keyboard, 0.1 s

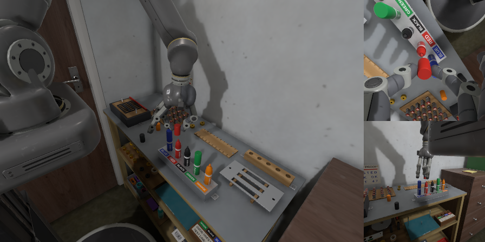R -10 391 553, -5 100 0, -100 -5 0, 19, tips 0 -23 176, 30 98 175, 0 20 178, -30 95 176. Base. Camera 584, 1 55 83, 100 -2 0

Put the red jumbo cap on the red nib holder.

> d1 f3 s2 x15
